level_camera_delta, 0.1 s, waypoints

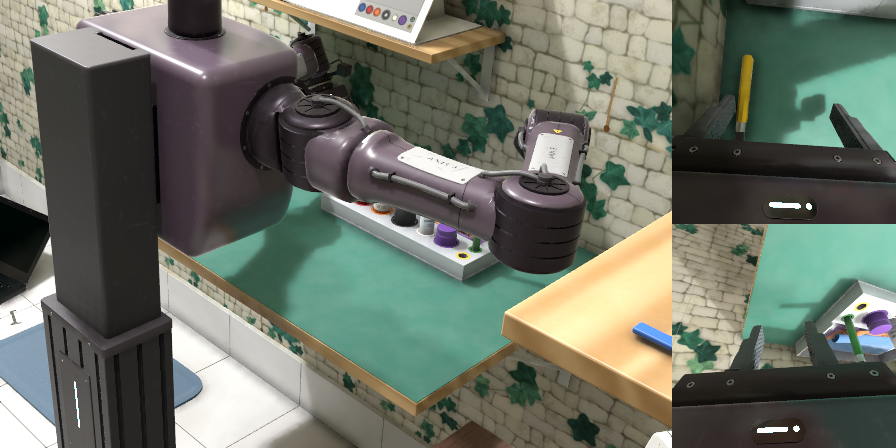R 362 731 1305, 18 86 47, -94 0 35, 47. L 46 816 1863, 37 85 -38, -71 0 -70, 110. Base. Camera 852, 2 48 88, 100 -5 0

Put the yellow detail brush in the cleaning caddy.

R500500500 L505504501501499500500 B500499500
